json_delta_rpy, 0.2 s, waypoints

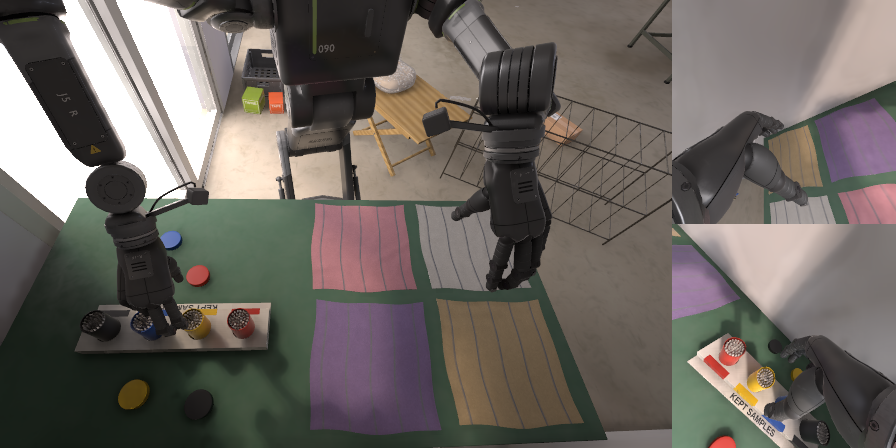R 484 -410 968, 1 0 -100, 100 0 1, 76, tips 15 2 125, 24 92 125, 6 92 125, -10 40 66, -22 39 59. L 577 59 1136, 0 0 -100, -100 0 0, 96, tips 15 12 123, 21 -106 124, 4 -106 125, -13 -107 122, -28 -104 102. Base. Camera 739 -220 1529, -52 19 -83, 26 96 6

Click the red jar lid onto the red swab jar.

{"right": {"position": {"x": -72.5, "y": -1.7, "z": 37.5}, "rotation": {"roll": 0.0, "pitch": 0.6, "yaw": 0.6}, "grip": 0.78, "thumb": {"thumb_x": 0.0, "thumb_y": 0.2, "thumb_z": 0.0}, "index": {"index_x": 0.0, "index_y": 0.2, "index_z": 0.0}, "middle": {"middle_x": 0.0, "middle_y": 0.2, "middle_z": 0.0}, "ring": {"ring_x": -0.1, "ring_y": -0.1, "ring_z": -0.7}, "little": {"little_x": 0.2, "little_y": 0.0, "little_z": 0.0}}, "left": {"position": {"x": 0.1, "y": -0.3, "z": 0.0}, "rotation": {"roll": 0.2, "pitch": 0.0, "yaw": -0.1}}}
